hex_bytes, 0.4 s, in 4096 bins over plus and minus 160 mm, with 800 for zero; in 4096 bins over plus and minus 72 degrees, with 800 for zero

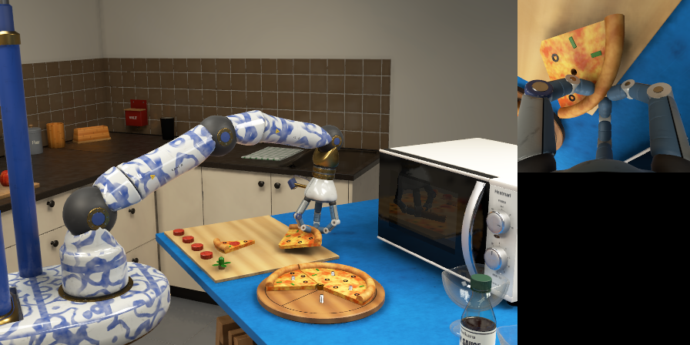R 139 533 1594, -15 99 -8, 89 17 42, 15, tips 0 -21 133, 9 8 131, -10 8 130. Base. Camera 579, 0 22 97, 100 2 0

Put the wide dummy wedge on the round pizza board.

8077F97E1800800800FF58008008008077F08087FA7F0807800800800
